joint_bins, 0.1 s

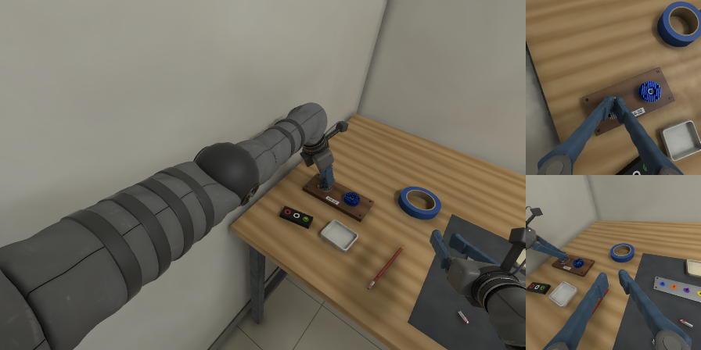R joints 84 57 -124 127 10 -71 -52, 561 -229 143, 87 13 -47, 14 -99 0, 22. L joints 68 -8 -21 13 55 -73 -24, 766 39 49, 26 -33 -91, -78 -63 0, 1. Camera 119 35 639, 69 23 -68, 33 -94 1

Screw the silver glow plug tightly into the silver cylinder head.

128 128 128 128 128 128 128 45 128 128 128 128 128 128 128 0
